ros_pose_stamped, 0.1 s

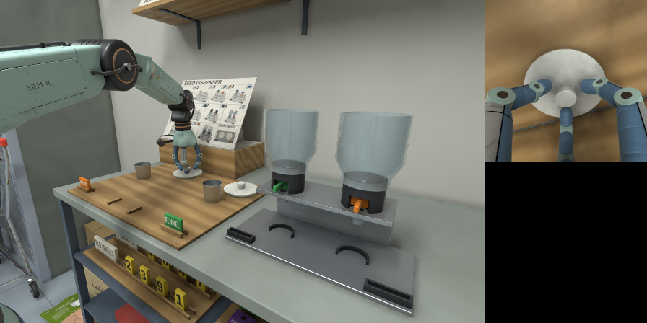R 644 251 38, 7 0 -100, 77 63 6, 42, tips 0 -29 147, 25 14 147, -25 15 147. Base. Camera 18 -429 311, 80 54 -26, 56 -83 0
pose: {position: {x: 0.6439, y: 0.2512, z: 0.0382}, orientation: {x: 0.428, y: 0.903, z: 0.016, w: 0.030}}
gripper: {position: 0.0421}
thumb: {thumb_x: 0.0000, thumb_y: -0.0293, thumb_z: 0.1469}
index: {index_x: 0.0248, index_y: 0.0145, index_z: 0.1468}
middle: {middle_x: -0.0252, middle_y: 0.0146, middle_z: 0.1469}
base: {forward: 0.0000, left: 0.0000, turn_left: 0.000}

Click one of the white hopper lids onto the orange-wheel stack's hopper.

pose: {position: {x: 0.6436, y: 0.2513, z: 0.0384}, orientation: {x: 0.428, y: 0.903, z: 0.017, w: 0.030}}
gripper: {position: 0.0397}
thumb: {thumb_x: 0.0000, thumb_y: -0.0262, thumb_z: 0.1469}
index: {index_x: 0.0225, index_y: 0.0130, index_z: 0.1468}
middle: {middle_x: -0.0227, middle_y: 0.0132, middle_z: 0.1469}
